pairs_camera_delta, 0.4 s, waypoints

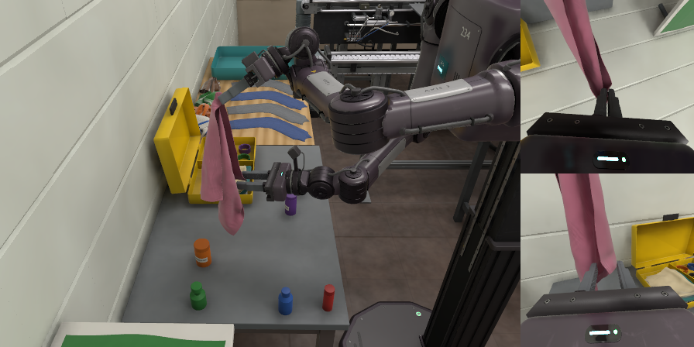R -44 18 1105, -96 -3 28, 24 -58 78, 36. L -80 -169 934, -82 56 10, 2 21 -98, 2. Base. Camera 905, -2 -81 -59

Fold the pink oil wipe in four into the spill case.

R: position x=+0 y=+0 z=+0 | L: position x=+0 y=+0 z=+0 grip=-2 | base forward=+0 left=+0 turn_left=+0.0
